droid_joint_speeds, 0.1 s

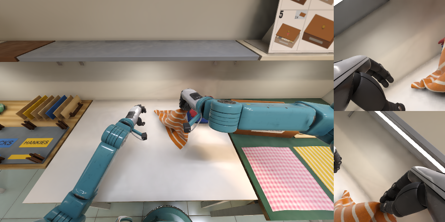R joints 87 41 -88 131 18 -74 80, 510 -70 1007, 43 14 -89, 85 28 45, 0, tips 13 40 125, 22 50 126, 4 48 124. L joints 16 13 -23 118 -7 -55 33, 549 124 891, 49 -20 -85, -87 -2 -50, 47, tips 15 -15 124, 21 -78 126, 4 -78 126. Torso joints 281. Base. Head 0 46. Camera 159 0 1337, 70 0 -72, 0 -100 0

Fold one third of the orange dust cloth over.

[0.01, 0.02, 0.00, 0.04, -0.03, -0.04, 0.00, 1.00, 0.000, 0.000, 0.000, 0.000, 0.000, 0.000, 0.000, 0.000, 0.000, -0.02, -0.04, -0.06, 0.07, -0.30, -0.25, 0.62, 0.50, 0.000, 0.000, 0.000, 0.000, 0.000, 0.000, 0.000, 0.000, 0.000, 0.005, 0.000, 0.000, 0.00, 0.00, 0.00]
